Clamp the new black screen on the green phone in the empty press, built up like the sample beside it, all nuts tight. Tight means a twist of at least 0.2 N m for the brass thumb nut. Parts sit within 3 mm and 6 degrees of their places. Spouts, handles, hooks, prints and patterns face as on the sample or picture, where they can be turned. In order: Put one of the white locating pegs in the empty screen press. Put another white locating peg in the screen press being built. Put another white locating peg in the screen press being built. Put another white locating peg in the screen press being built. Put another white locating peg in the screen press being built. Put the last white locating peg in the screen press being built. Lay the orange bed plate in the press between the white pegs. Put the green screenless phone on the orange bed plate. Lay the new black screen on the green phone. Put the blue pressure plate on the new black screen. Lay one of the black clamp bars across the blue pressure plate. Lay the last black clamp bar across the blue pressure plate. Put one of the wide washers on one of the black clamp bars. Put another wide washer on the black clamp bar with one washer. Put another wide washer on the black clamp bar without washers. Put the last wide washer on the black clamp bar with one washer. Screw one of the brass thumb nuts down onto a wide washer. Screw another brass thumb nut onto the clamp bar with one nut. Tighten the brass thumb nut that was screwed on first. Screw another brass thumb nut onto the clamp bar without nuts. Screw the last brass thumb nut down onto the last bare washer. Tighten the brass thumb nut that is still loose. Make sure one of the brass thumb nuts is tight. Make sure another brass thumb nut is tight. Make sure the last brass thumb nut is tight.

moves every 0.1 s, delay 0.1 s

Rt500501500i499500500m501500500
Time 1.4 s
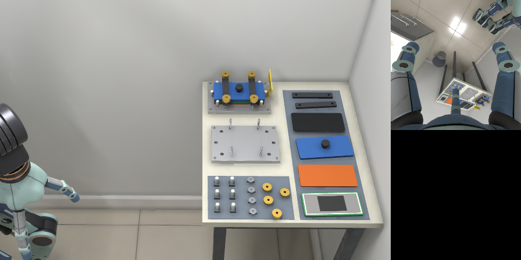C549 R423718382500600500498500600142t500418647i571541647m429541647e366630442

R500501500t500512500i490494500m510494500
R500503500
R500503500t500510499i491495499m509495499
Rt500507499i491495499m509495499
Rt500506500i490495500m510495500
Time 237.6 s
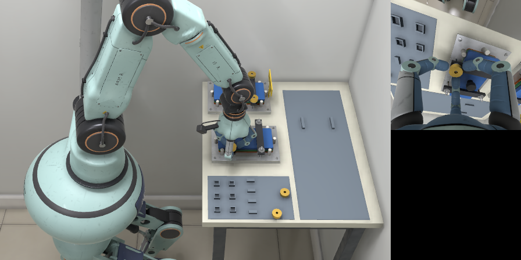C549 R526788477500600500523500597029t500477633i519512633m481511633e477654465

R500500500499444500500
R500500500499444500500
R500500500500444500500
R500500500500444500500
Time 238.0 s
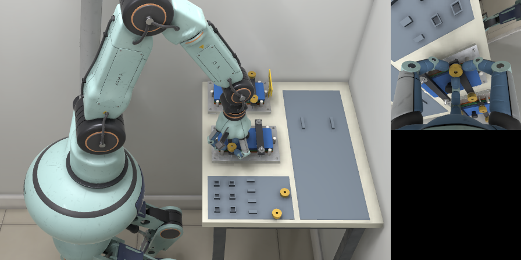C549 R526788477500600500435500576029t500477633i519512633m481511633e477654465

R500500500500444500500
R500500500500448500500
R500500500500468500500
R500500500500488500500
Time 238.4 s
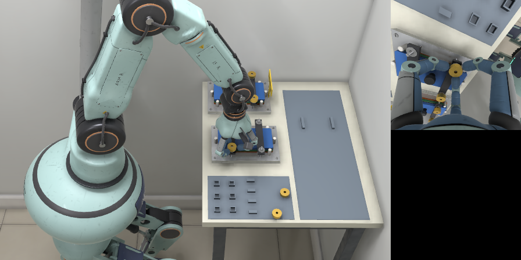C549 R526788477500600500400500504029t500477633i519512633m481511633e477654465

hold
hold
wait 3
R500501500
hold
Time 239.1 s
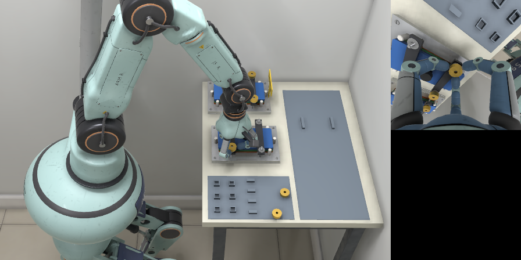C549 R526788477500600500400500494029t500477633i519512633m481511633e477654465

R500500500
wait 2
Rt500506500i495497500m505497500
hold
R500500500500501500500t500505500i495497500m505497500
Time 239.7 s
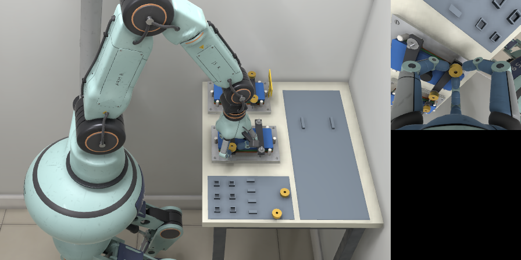C549 R526788477500600500400500494027t500479633i518511633m482510633e477654465

Rt500500499i499499499m502499499
R500500500500502500500t500503497i495497496m506497496
R500501500500506500500t500506495i491495493m509495493
R500500500500524500500t500508495i489494492m512493492
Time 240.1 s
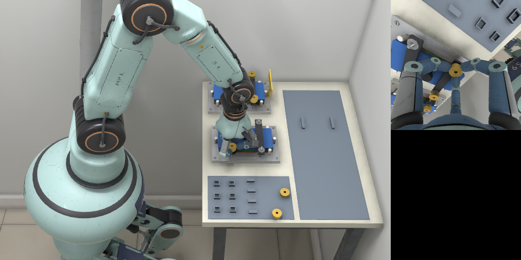C549 R526788477500600500400500496022t500481633i516509633m484509633e477654465

R500499500500544500500t500506496i491495494m509495494
R500499500500553500500t500505497i492496495m508496495
R500499499500556500500t500506497i491495495m508495495
R500499499500556500500i490495494m509494494
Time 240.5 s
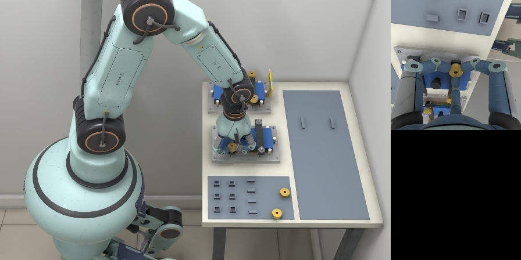C549 R526788477500600500413500549020t500482632i516509632m485509632e477654465

R499499500500556500500t500507496i489494493m510494493
R499499500500556500500
R500499500500555500500
R500499500500556500500
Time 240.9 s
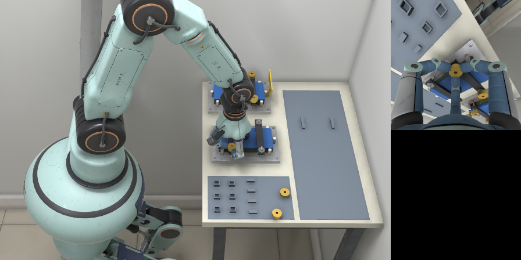C549 R526788477500600500478500598020t500482632i515509632m484508632e477654465

R499499500500556500500
R499499500500556500500
R499499500500556500500
R499499500500556499500
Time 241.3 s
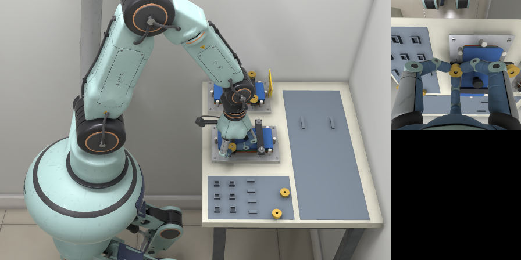C549 R526788477500600500558500581019t500482632i515509632m484508632e477654465

R499499500500555499500
R499499500501555500500
R500499500501555500500
R500499500500556500500
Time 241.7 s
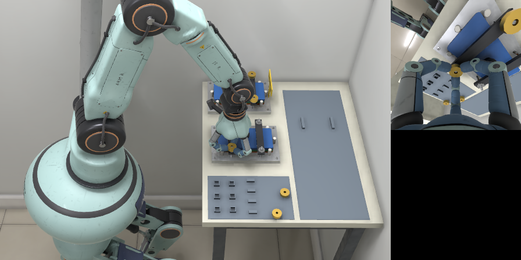C549 R526788477500600500599500511019t500482632i515509632m485508632e477654465

R499499500500556500500
R500499500500556500500
R500499500500555500500
R500499500500556499500
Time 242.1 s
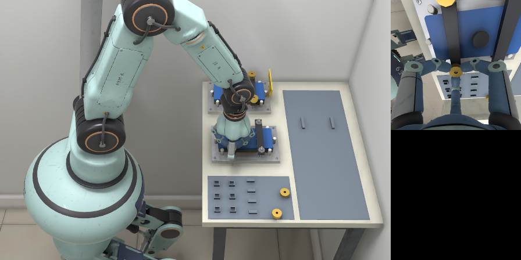C549 R526788477500600500574500433019t500482632i515509632m485508632e478654465

R500499500500556499500
R500499500500555500500
R500499500500555500500
R500499500500556500500
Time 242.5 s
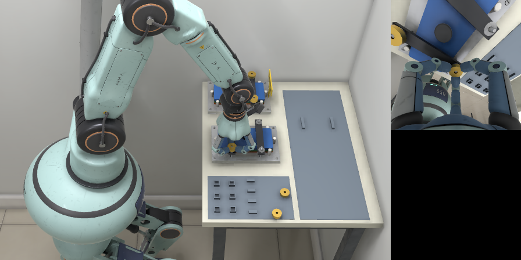C549 R526788477500600500511500401019t500482632i515509632m485508632e477654465

R500499500500556500500
R500499500500556500500
R500499500500551500500
R500499500500532500500
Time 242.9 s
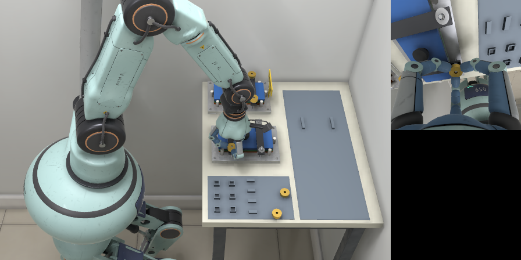C549 R526788477500600500425500434019t500482632i515509632m485508632e478654465

hold
Rt500506497i491495494m509495494
R500499500500500500500t500504497i493496495m507496495
hold
Rt500504498i494497497m505497497
Rt500502500i498499499m502499499
R500499500500499500500t500499500i501500500m499500500
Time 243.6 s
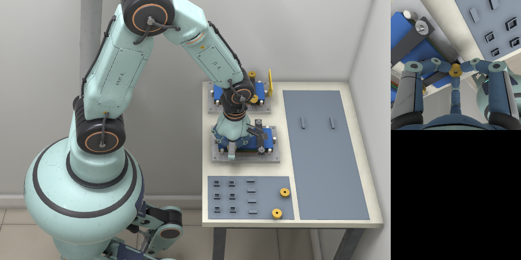C549 R526788477500600500410500457020t500481632i516509633m484508633e478654465

Rt500497500i502501500m498501500
R500499500500495500500t500496499i503502499m497502499
R500500500500476500500
R500500500500455500500t500499500i502501500m498501500
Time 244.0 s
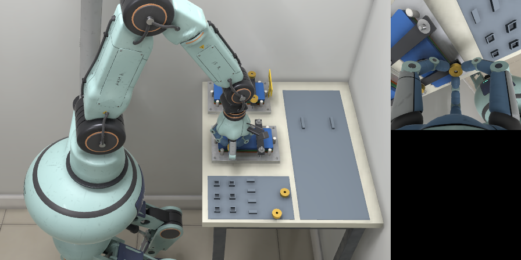C549 R526788477500600500411500454026t500478632i518510633m482510633e477654465

R500500500500446500500m499501500
R500500500500444500500
R500501500500444500500
R500501500500444500500
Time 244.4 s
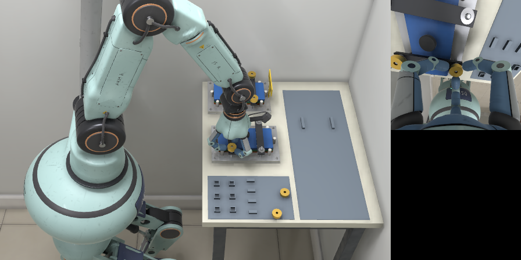C549 R526788477500600500476500403029t500477632i519511633m480511632e477654465

R500500500500444500500
R500500500500444500500
R500500500500445500500
R500500499500444500500
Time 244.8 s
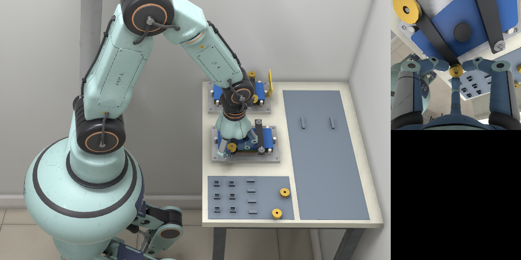C549 R526788477500600500557500418029t500477632i519511633m480511632e477654465

R500500499500444500500
R500500500500444500500
R500500501500445500500
R500500500499444500500
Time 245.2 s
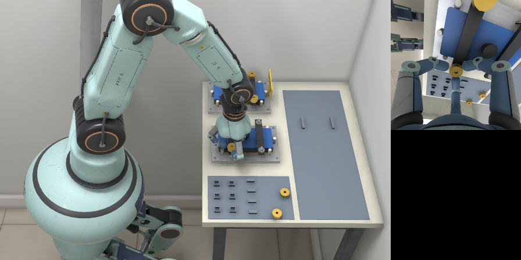C549 R526788477501600500599499487029t500477632i519511633m480511632e477654465

R500500500499444500500
R500500500500444501500
R500500500500445501500
R500500500500444500500
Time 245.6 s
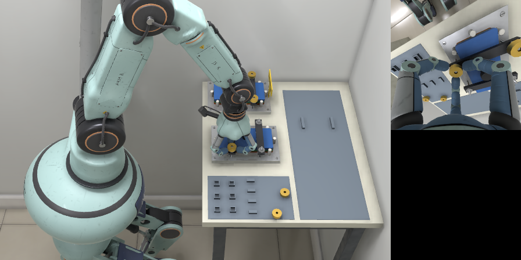C549 R526788477500600500576500565029t500477632i519511633m480511632e477654465

R500500500500443500500
R500500500500444500500
R500500500500444500500
R500500500500445500500
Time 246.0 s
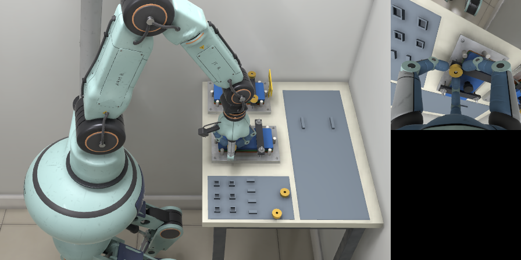C549 R526788477500600500501500600029t500477632i519511633m480511632e477654465

R500500500500444500500
R500500500500445500500
R500500500500444499500
R500500500500444499500
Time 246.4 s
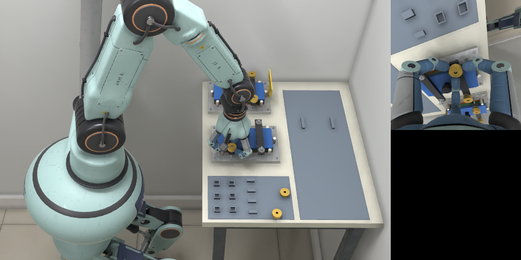C549 R526788477500600500426500568029t500477632i519511633m480511632e477654465

R500500500499445500500
R500500500499448500500
R500500500500467500500
R500500500500489500500
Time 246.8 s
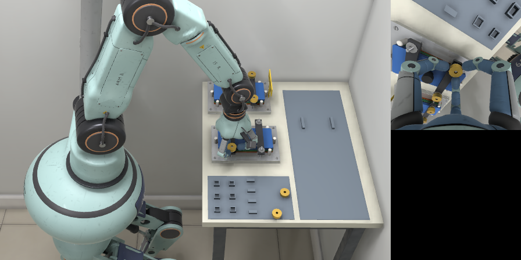C549 R526788477500600500400500497029t500477632i519511633m480511632e477654465

hold
R500500500500500500500
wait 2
Rt500505500i496498500m504498500
R500500500500501500500
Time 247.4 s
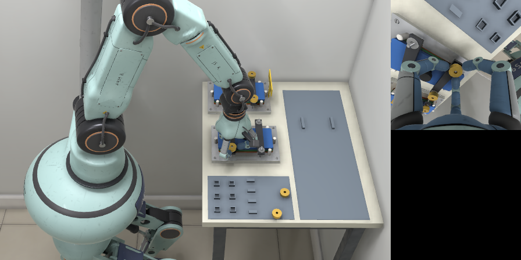C549 R526788477500600500400500492029t500477632i519511633m480511632e477654465

Rt500505500i495498500m504498500
R500500500500501500500t500499500i499500500m504498500
R500500500500502500500t500501499i497498498m502499499
R500500500500506500500t500504497i493496495m506496496
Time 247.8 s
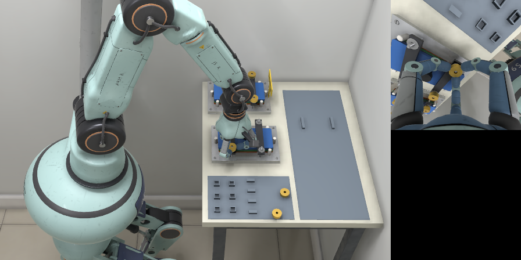C549 R526788477500600500400500494022t500480633i517510633m484509633e477654465

R500500500500524500500t500506497i492495495m507496495
R500500500500544500500t500505497i492496495
R500500500500554500500
R500500500500556500500t500505497i491496495m507495495
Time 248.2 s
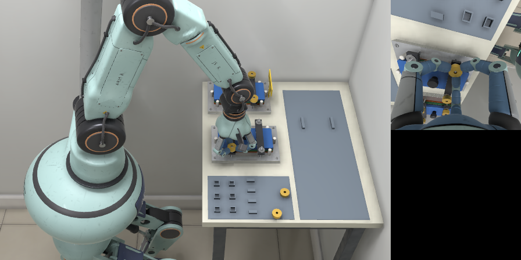C549 R526788477500600500408500539020t500482632i516508632m485509632e477654465

R500499500500556500500t500506497i490495494m508494494
R500499500500555500500t500506496i490495493m509494493
R500500500500556500500
R500499500501556500500
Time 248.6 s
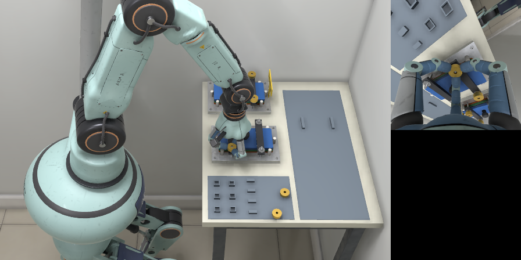C549 R526788477500600500458500591020t500482632i515509632m485509632e477654465

R500499500501555499500
R500499499500556500500
R500499499500555500500
R500499499500557500500
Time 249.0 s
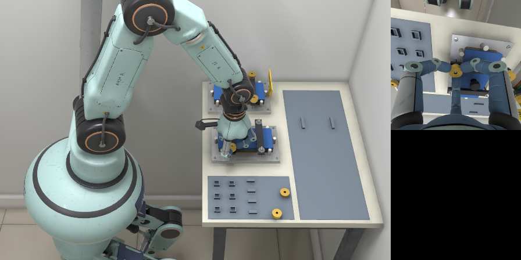C549 R526789477500600500548500588020t500482631i515509632m485509632e478654465

R500499499500557500500
R500499500500555500500m508493494
R499499500500555500500
R499499499501556500500
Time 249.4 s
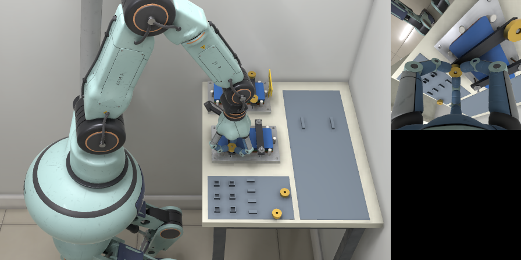C549 R527789477500600499595500533020t500482632i515509632m485509632e478654465

R499499499501556500500
R499499500500556500500
R499499500500556500500
R499499500500556500500
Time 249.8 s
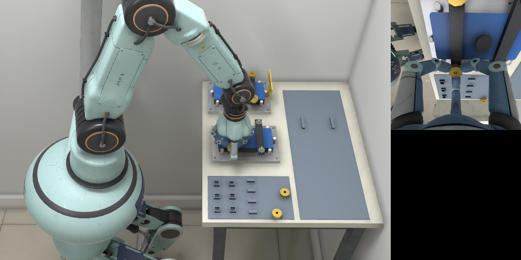C549 R527789477500600500587500451020t500482632i515509632m485509632e478654465

R499499500500556500500
R499499500500556500500
R499499500500556500500
R499498500500555500500
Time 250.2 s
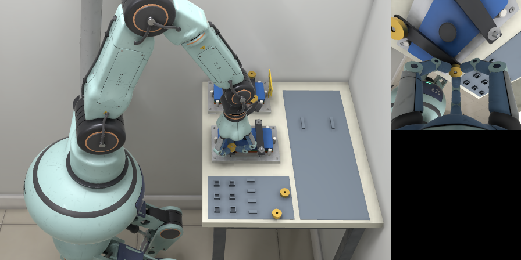C549 R527789477500600500521500402020t500482632i515509632m485509632e478654465

R499498501500556500500
R500499501500556500500
R500499501500556500500
R500498501500552500500
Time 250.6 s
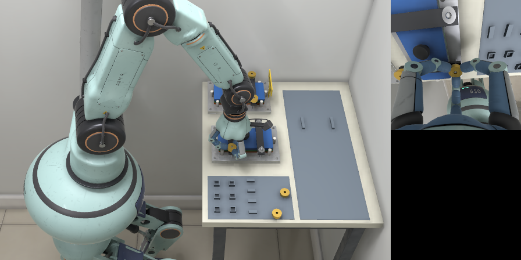C549 R526789477500600500442500419020t500482632i515509632m485509632e478654465

R500498501500532500500
R500498500499512500500i491494494m508492493
hold
Rt500505497i493495495m507494494
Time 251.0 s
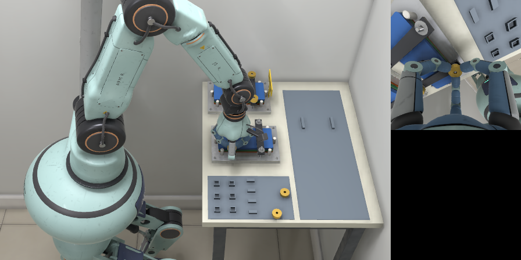C549 R526789477500600500410500457020t500482632i515508632m485508632e478654465

Rt500503499i495497498m504496497
Rt500501499i498499499m501499499
R500499501500499500500t500499500i501501500m499500500
Rt500497499i502501499m498501499
R500499500500495500500i502501499m498501499
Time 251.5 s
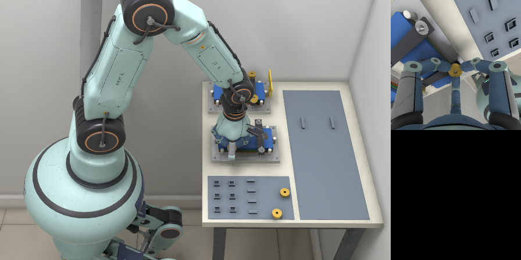C549 R526788477500600499410500456022t500480632i517509633m484509632e478654465

R500500500500476500500t500498500m498501500
R500500500500456500500
R500500500500447500500i501501500
R500500500500445500500m499501501
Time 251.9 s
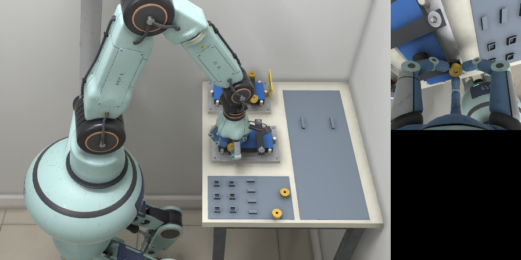C549 R526788477500600500430500428027t500478632i519510632m482510632e477654465

R500501500500444500500
R500501500500444500500
R500500500500445500500
R500500500500445501500t500500501i500501501
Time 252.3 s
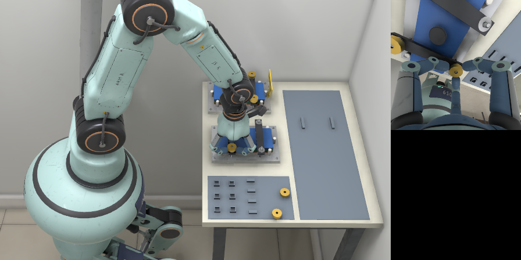C549 R526789477501600500507500400028t500478632i519511632m481511633e477654465

R500500500500445501500
R500500500500445500500
R500500500500444500500
R500500500500445500500
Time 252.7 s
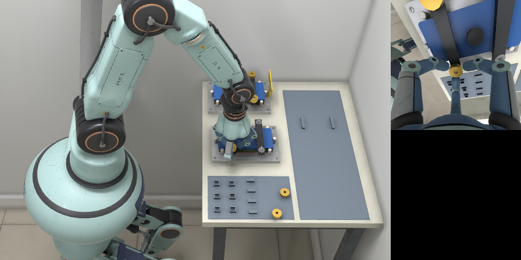C549 R526789477500600500578500438029t500477633i520512633m481511633e478654465

R500500500500445500500
R500500500500444500500
R500500500500445500500
R500500500500444500500
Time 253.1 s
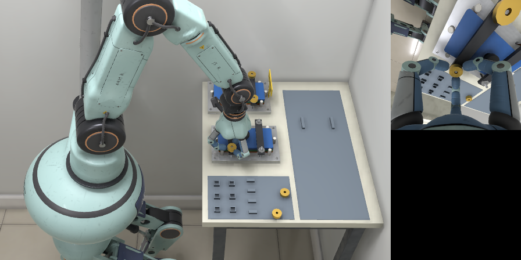C549 R526789477500600500600500505029t500477633i520512633m481511633e477654465

R500500500500444500500
R500500500499445500500
R500500500499444500500
R500500500500445500500
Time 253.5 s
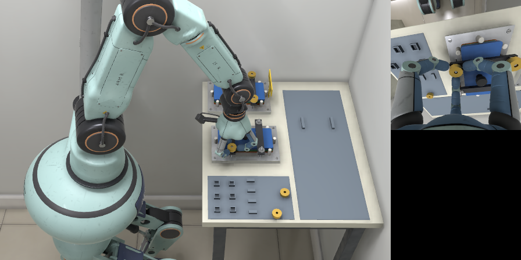C549 R526789477500600500563500578029t500477633i519512633m481511633e477654465

R500500500500445500500
R500500500500445500500
R500500500500444500500
R500500500500449500500
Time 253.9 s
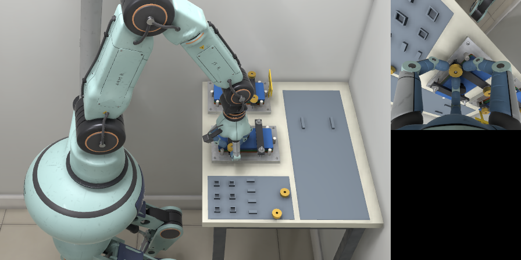C549 R526789477500600500474500597029t500477633i519512633m481511633e477654465

R500500500500468500500
R500500500500489500500
hold
hold
